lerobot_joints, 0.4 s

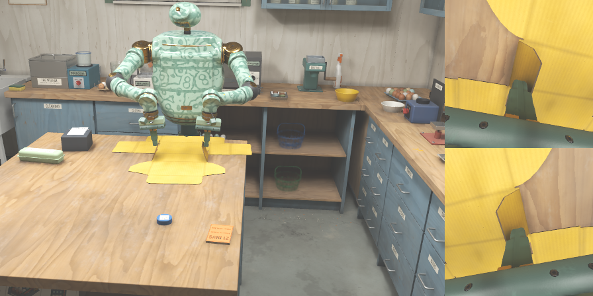R joints 73 21 -78 71 104 -100 79, 547 -112 67, 0 10 -99, -1 -99 -10, 0. L joints 65 20 -62 71 98 -112 80, 547 122 67, 0 -9 -100, 0 -100 9, 0. Torso joints 383. Base. Camera 2470 198 764, -94 0 -35, -1 100 2
{"right_j1.pos": 73.3, "right_j2.pos": 21.1, "right_j3.pos": -77.6, "right_j4.pos": 70.7, "right_j5.pos": 104.3, "right_j6.pos": -99.7, "right_j7.pos": 78.8, "right_grip.pos": 0, "left_j1.pos": 64.9, "left_j2.pos": 19.5, "left_j3.pos": -62.2, "left_j4.pos": 71.5, "left_j5.pos": 97.9, "left_j6.pos": -111.6, "left_j7.pos": 79.7, "left_grip.pos": 0, "t1.pos": 383.3, "forward.pos": 0.0, "left.pos": 0.0, "turn_left.pos": 0.0}

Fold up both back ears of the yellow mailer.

{"right_j1.pos": 68.9, "right_j2.pos": 17.9, "right_j3.pos": -75.6, "right_j4.pos": 66.0, "right_j5.pos": 100.4, "right_j6.pos": -92.2, "right_j7.pos": 72.7, "right_grip.pos": 0, "left_j1.pos": 61.0, "left_j2.pos": 16.3, "left_j3.pos": -60.4, "left_j4.pos": 67.0, "left_j5.pos": 92.9, "left_j6.pos": -103.0, "left_j7.pos": 73.1, "left_grip.pos": 1, "t1.pos": 383.2, "forward.pos": 0.0, "left.pos": 0.0, "turn_left.pos": 0.0}
